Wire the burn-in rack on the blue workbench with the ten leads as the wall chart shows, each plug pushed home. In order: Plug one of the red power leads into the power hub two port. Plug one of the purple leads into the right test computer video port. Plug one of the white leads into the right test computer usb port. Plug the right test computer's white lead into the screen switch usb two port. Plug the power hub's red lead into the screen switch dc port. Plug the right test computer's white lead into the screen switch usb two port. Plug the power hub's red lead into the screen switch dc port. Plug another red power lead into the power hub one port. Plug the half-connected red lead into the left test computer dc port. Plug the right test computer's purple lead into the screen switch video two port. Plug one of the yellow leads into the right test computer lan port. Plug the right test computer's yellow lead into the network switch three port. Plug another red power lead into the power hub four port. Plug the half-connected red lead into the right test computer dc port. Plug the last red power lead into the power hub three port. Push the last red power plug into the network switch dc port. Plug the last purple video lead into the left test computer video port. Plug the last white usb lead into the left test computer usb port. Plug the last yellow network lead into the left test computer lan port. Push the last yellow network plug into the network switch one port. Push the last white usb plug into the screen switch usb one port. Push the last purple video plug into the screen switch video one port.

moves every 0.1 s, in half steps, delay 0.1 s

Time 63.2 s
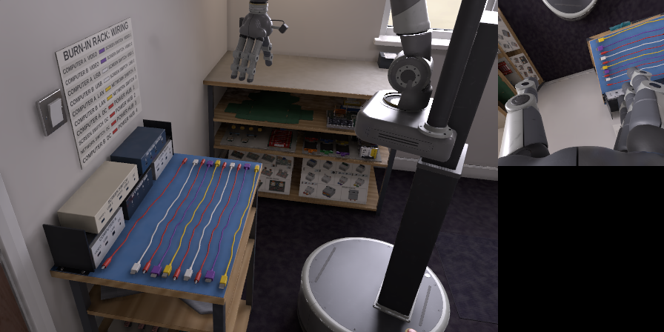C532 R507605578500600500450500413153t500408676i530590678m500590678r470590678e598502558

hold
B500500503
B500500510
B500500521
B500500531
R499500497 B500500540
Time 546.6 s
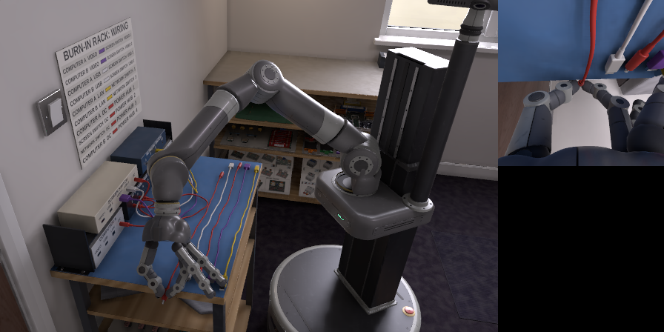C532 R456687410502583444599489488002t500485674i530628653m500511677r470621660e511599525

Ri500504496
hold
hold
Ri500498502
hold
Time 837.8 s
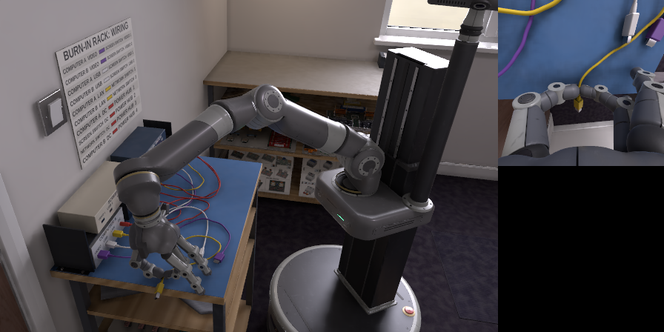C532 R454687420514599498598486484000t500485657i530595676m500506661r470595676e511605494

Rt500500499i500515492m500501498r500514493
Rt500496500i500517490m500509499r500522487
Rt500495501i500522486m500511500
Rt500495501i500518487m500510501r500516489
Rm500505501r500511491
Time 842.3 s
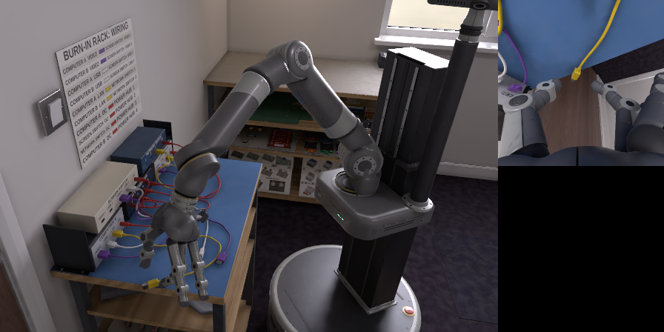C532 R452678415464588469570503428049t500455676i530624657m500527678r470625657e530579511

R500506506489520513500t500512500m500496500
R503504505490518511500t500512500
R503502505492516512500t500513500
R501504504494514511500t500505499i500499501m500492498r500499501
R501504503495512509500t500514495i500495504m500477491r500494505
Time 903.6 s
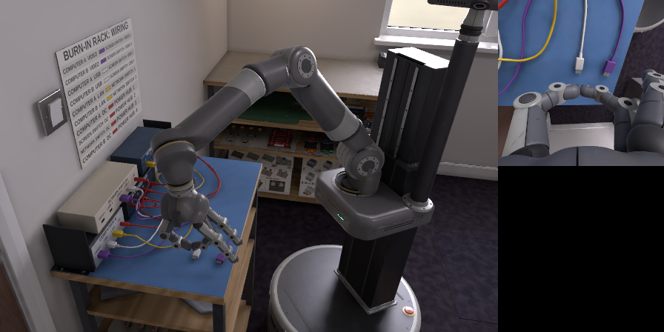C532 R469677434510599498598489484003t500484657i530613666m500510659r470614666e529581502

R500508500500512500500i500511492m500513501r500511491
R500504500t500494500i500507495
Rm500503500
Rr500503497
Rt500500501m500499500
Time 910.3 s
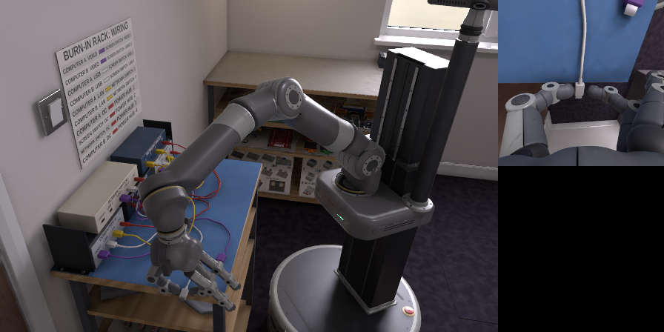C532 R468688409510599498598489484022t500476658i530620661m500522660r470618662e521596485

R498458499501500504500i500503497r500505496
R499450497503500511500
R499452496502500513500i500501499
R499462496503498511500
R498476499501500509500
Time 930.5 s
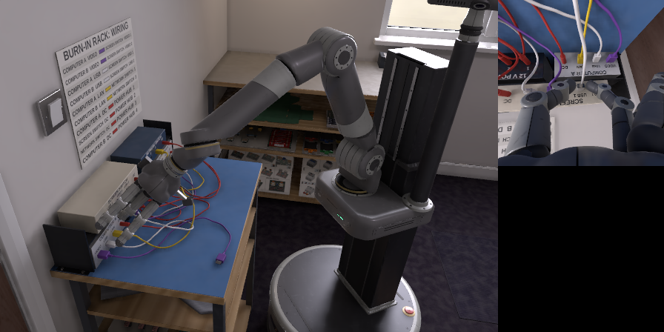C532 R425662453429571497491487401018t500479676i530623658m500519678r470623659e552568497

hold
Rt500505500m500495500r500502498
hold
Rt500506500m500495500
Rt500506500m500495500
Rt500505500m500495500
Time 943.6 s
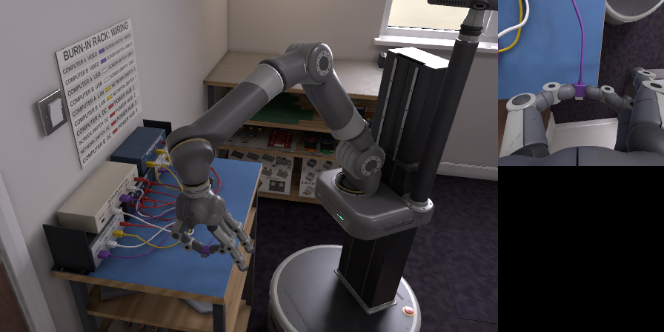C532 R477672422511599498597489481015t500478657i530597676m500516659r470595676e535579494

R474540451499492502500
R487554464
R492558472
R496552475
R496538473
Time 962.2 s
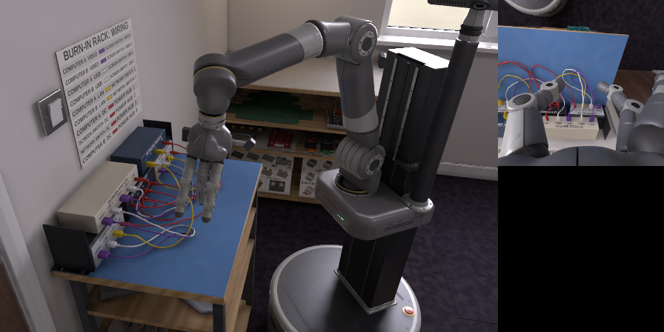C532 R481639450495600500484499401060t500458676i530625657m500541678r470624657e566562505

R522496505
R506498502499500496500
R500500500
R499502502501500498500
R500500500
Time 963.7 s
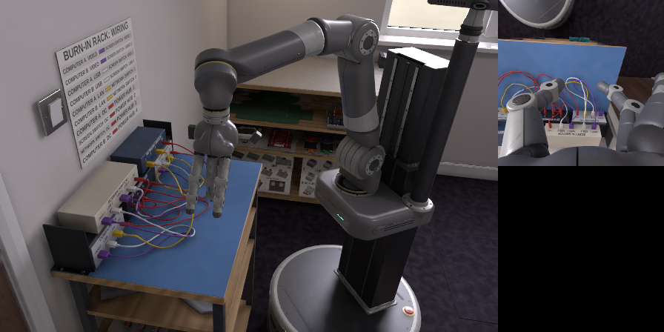C532 R484638450500600500484500401060t500458676i530625657m500541678r470624657e566562505

done
